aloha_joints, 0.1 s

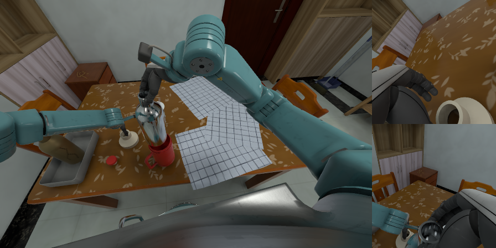R joints 67 18 -48 123 -132 93 -95, 423 36 438, -7 57 -82, 99 11 -1, 33, tips 15 23 124, 21 70 125, 4 71 125. L joints 87 25 -124 75 -131 59 -68, 581 238 115, 0 0 -100, -82 -57 0, 63, tips 15 -7 125, 21 -86 126, 4 -86 125. Torso joints 389. Base. Head -13 52. Camera 116 -17 678, 60 -14 -79, -22 -97 0
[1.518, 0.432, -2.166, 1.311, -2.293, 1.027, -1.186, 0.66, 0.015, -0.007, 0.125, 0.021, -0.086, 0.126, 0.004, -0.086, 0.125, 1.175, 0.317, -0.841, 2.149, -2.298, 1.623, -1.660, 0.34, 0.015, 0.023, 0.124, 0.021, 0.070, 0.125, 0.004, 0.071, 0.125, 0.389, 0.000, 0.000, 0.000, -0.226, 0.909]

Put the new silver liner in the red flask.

[1.518, 0.432, -2.166, 1.311, -2.294, 1.027, -1.186, 0.66, 0.015, -0.007, 0.125, 0.021, -0.086, 0.126, 0.004, -0.086, 0.125, 1.136, 0.333, -0.866, 2.164, -2.333, 1.590, -1.660, 0.19, 0.018, 0.047, 0.117, 0.020, 0.054, 0.121, 0.005, 0.063, 0.122, 0.389, 0.000, 0.000, 0.000, -0.225, 0.908]
